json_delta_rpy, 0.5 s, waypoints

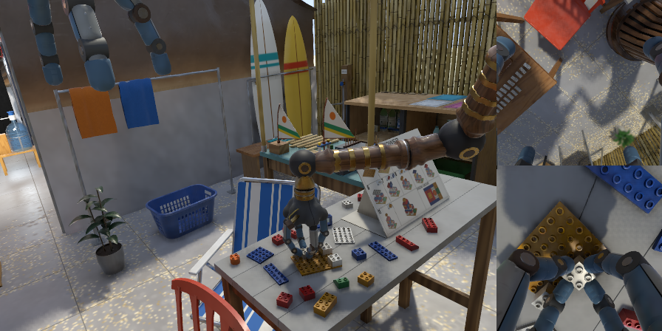R 562 -94 31, 1 1 -100, 90 -43 0, 26, tips 0 -22 178, 22 0 179, 0 23 178, -23 -1 178. L 369 479 633, 0 0 -100, 0 -100 0, 195, tips 0 110 179, 110 0 179, 0 -110 179, -110 0 179. Base. Camera -65 572 642, 75 -57 -33, -63 -77 -10

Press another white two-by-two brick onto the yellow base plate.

{"right": {"position": {"x": 0.0, "y": 0.0, "z": 10.0}, "rotation": {"roll": -0.8, "pitch": 0.3, "yaw": -0.5}, "grip": 0.18, "thumb": {"thumb_x": 0.0, "thumb_y": -6.1, "thumb_z": 0.3}, "index": {"index_x": 7.1, "index_y": 0.0, "index_z": 0.3}, "middle": {"middle_x": 0.0, "middle_y": 6.1, "middle_z": 0.4}, "ring": {"ring_x": -6.0, "ring_y": 0.0, "ring_z": 0.3}}, "left": {"position": {"x": -1.4, "y": -0.8, "z": 0.6}, "rotation": {"roll": 0.2, "pitch": 0.1, "yaw": 0.1}}, "base": {"forward": -0.2, "left": 0.1, "turn_left": 0.0}}
